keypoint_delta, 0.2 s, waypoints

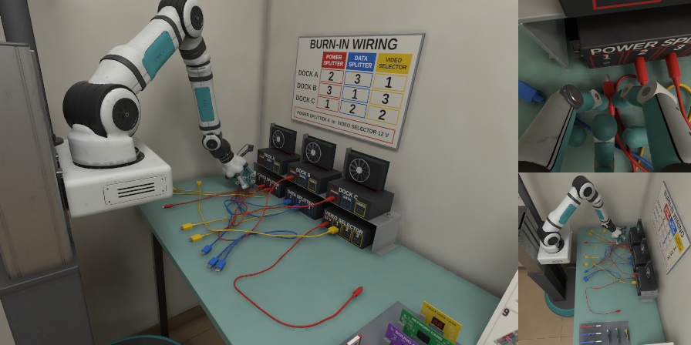R -21 486 1119, 53 80 28, -30 48 -82, 20, tips 0 -6 142, 17 3 142, 16 22 108, 12 -17 94, -26 -8 109. Base. Camera 1305, 2 36 93, 100 -6 0

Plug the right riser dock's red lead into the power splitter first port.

R511502509493512486491505493t500509494i483494492m500500500r500500500l500500500 B500500500
